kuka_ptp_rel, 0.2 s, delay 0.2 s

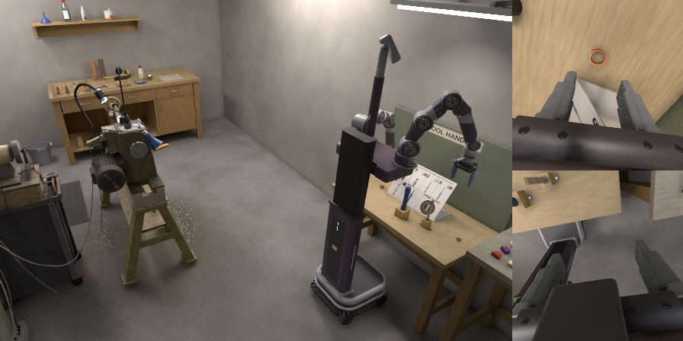R joints 47 14 13 125 0 28 -47, 266 -407 499, 0 0 -100, 0 -100 0, 94. L joints 13 87 11 61 0 21 -91, 490 287 153, 0 0 -100, 98 22 0, 54. Torso joints 940. Base. Camera -1546 -1360 1524, 42 76 -49, 88 -48 0

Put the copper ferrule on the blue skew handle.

R: PTP_REL {A1 -0.06, A2 -0.42, A3 -0.81, A4 0.23, A5 -0.02, A6 1.00, A7 0.08}
L: PTP_REL {A1 0.08, A2 0.14, A3 -2.56, A4 2.86, A5 0.01, A6 -0.44, A7 -0.09}
SET_torso({t1 -20.2})
